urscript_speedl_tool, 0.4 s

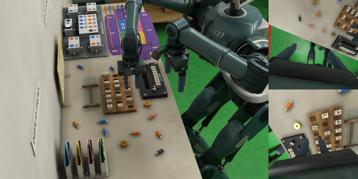R -29 1003 1285, 0 100 1, -99 0 -13, 32. L 131 844 1117, 0 100 0, -31 0 95, 110. Base. Camera 1083, -1 62 78, 100 2 0

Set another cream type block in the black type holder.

speedl(in_tool([0.063, 0.026, 0.089, 0.00, 0.00, 0.00]), a=5) # right
rq_move(180) # right
speedl(in_tool([0.000, 0.000, 0.000, 0.00, 0.00, 0.00]), a=5) # left
rq_move(0) # left
set_base([0.000, 0.000, 0.000])
